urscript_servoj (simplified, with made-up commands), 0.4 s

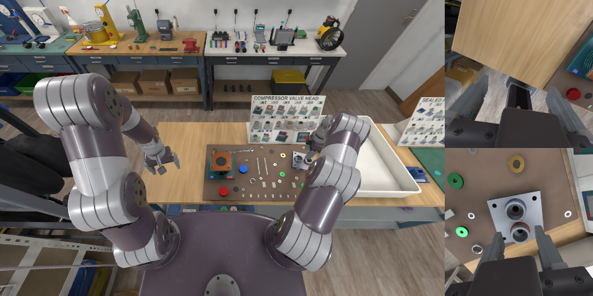R joints 32 62 11 61 0 47 -107, 501 -466 112, -1 1 -100, 96 -27 -1, 50. L joints 12 17 16 125 0 22 4, 351 248 215, 1 0 -100, 27 -96 0, 94. Torso joints 847. Base. Head 0 55. Camera 15 -1 852, 57 0 -82, 0 -100 0
right: servoj([0.5633, 1.0806, 0.1866, 1.0665, 0.0040, 0.8202, -1.8596])
right: rq_move(118)
left: servoj([0.2040, 0.2946, 0.2747, 2.1893, 0.0038, 0.3763, 0.0674])
left: rq_move(0)
set_torso([0.847])
set_base([0.000, 0.000, 0.0000])
set_head([0.0017, 0.9599])

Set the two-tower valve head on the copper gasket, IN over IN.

right: servoj([0.5656, 1.1086, 0.1908, 1.0515, 0.0043, 0.8035, -1.8614])
set_base([0.000, 0.000, -0.0004])
set_head([0.0001, 0.9601])
